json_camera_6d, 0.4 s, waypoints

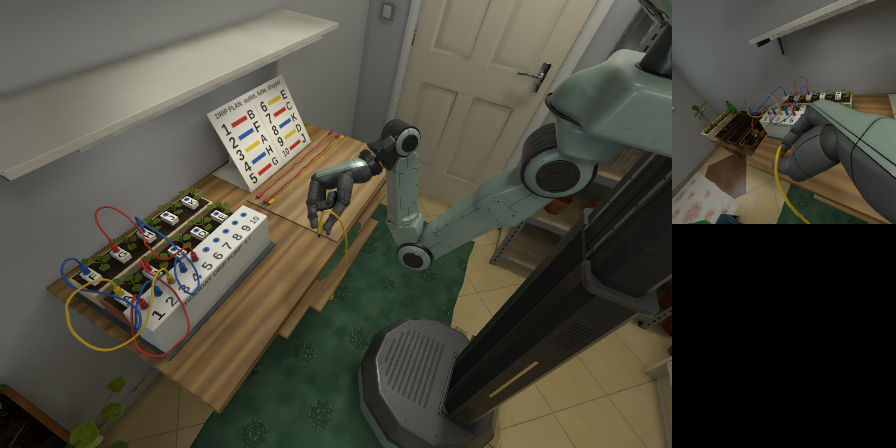R -31 -4 715, -24 96 -12, -95 -22 21, 0, tips 20 43 149, 22 70 151, 8 54 76, -13 51 67. Base. Camera 1613, 9 -69 -72
{"arm": {"position": [-0.031, -0.004, 0.715], "rotation": [-0.180, -0.164, -0.970, -0.953, -0.215, 0.213], "gripper": 0.000, "thumb": [0.020, 0.043, 0.149], "index": [0.022, 0.070, 0.151], "middle": [0.008, 0.054, 0.076], "ring": [-0.013, 0.051, 0.067]}, "base": [0.000, 0.000, 0.000]}

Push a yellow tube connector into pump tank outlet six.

{"arm": {"position": [-0.071, 0.020, 0.737], "rotation": [-0.366, -0.083, -0.927, -0.851, -0.374, 0.369], "gripper": 0.000, "thumb": [0.020, 0.059, 0.144], "index": [0.024, 0.054, 0.146], "middle": [0.008, 0.054, 0.076], "ring": [-0.013, 0.052, 0.068]}, "base": [0.000, 0.000, 0.000]}
